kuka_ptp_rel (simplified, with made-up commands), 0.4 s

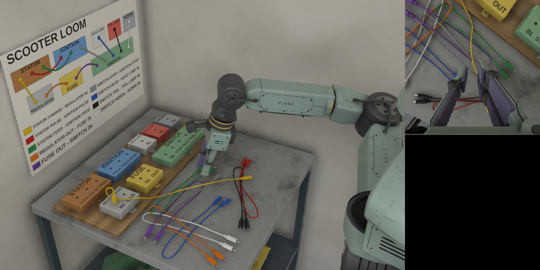R joints 72 106 -77 108 -74 82 -5, 720 -86 103, 24 12 -96, 70 -71 9, 17. Torso joints 578. Base. Camera 67 708 892, 53 -64 -56, -77 -64 -1

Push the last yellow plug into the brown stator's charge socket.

PTP_REL {A1 1.88, A2 0.40, A3 -3.73, A4 -5.79, A5 1.21, A6 10.10, A7 -17.92}
